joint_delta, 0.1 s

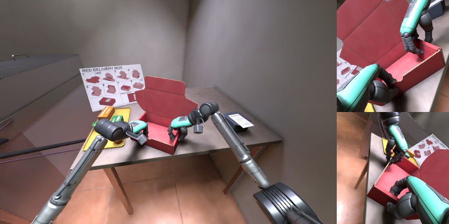R joints 37 26 -17 104 56 -88 -27, 522 -135 873, 1 2 -100, 54 84 2, 15, tips 16 33 123, 24 63 125, 6 64 125, -10 41 60, -21 40 54. L joints 36 17 -31 109 26 -74 8, 546 23 872, 16 -10 -98, -83 53 -19, 0, tips 15 -40 124, 24 -51 126, 6 -51 125, -10 -43 56, -22 -41 51. Torso joints 219. Base. Head -10 26. Camera 157 -16 1287, 81 -16 -56, -18 -98 3

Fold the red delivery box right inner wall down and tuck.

R465502538515530539473485t502521491i498489496m500491497r500501499l500500500 L495500495486498508496501t507460477i492523488m499518489r500501500l501501500 B500500500 E501501
